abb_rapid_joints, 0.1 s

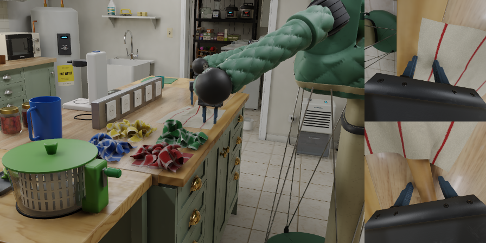R joints 59 47 -81 110 65 -84 -50, 682 -196 928, 0 0 -100, 93 37 0, 65. L joints 55 47 -86 126 58 -87 -11, 532 134 927, 0 0 -100, 100 0 0, 40. Torso joints 859. Base. Camera 139 1725 1400, 30 -91 -28, -95 -32 2
T_ROB_R: MoveAbsJ [58.9,47.4,-80.7,109.5,65.4,-83.8,-49.8], vmax, fine, tool0;
T_ROB_R: g_MoveTo 65.0;
T_ROB_L: MoveAbsJ [55.4,47.4,-85.6,126.2,58.5,-86.6,-11.3], vmax, fine, tool0;
T_ROB_L: g_MoveTo 39.9;
Set_torso [859.4];
Set_base [0.0,0.0,0.0];

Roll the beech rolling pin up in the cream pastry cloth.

T_ROB_R: MoveAbsJ [58.8,47.5,-80.7,109.8,65.0,-83.6,-49.7], vmax, fine, tool0;
T_ROB_R: g_MoveTo 57.0;
T_ROB_L: MoveAbsJ [55.4,47.4,-85.6,126.2,58.3,-86.5,-11.3], vmax, fine, tool0;
Set_base [0.0,0.1,0.0];
